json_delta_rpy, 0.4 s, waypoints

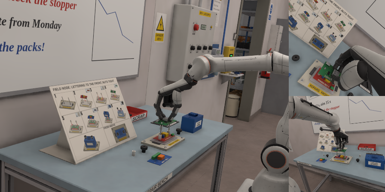R 544 50 121, -1 2 -100, 100 4 -1, 21, tips 23 51 175, 32 94 177, 6 93 175, -14 57 94, -30 56 84. Base. Camera -67 1358 513, 48 -85 -21, -85 -51 10

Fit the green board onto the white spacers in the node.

{"arm": {"position": {"x": -0.5, "y": 0.7, "z": -11.6}, "rotation": {"roll": 0.0, "pitch": 0.5, "yaw": 0.5}, "grip": 0.05, "thumb": {"thumb_x": -0.8, "thumb_y": 13.1, "thumb_z": -4.1}, "index": {"index_x": -0.5, "index_y": -5.5, "index_z": -1.3}, "middle": {"middle_x": 0.4, "middle_y": -6.9, "middle_z": -2.7}, "ring": {"ring_x": 0.0, "ring_y": 0.1, "ring_z": -0.1}, "little": {"little_x": 0.3, "little_y": 0.0, "little_z": 0.2}}}
